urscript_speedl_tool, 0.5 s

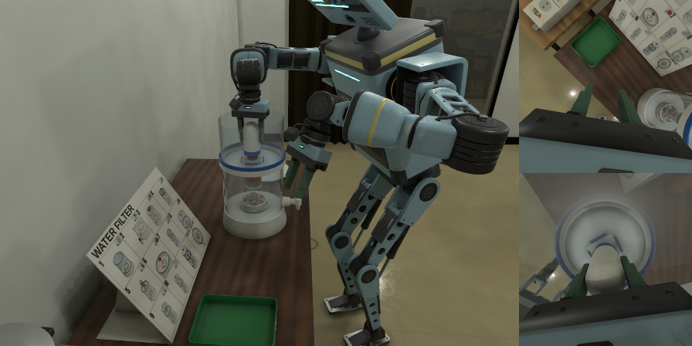R -38 438 1105, 0 100 1, -96 0 29, 53. L 71 447 780, -36 91 -19, -47 0 89, 44. Base. Camera 761, -1 46 89, 100 3 0

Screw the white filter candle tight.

speedl(in_tool([0.000, 0.000, 0.002, 0.01, 0.00, 1.24]), a=5) # right
rq_move(155) # right
speedl(in_tool([0.000, 0.000, 0.000, 0.00, 0.00, 0.00]), a=5) # left
rq_move(153) # left
set_base([0.000, 0.000, 0.000])
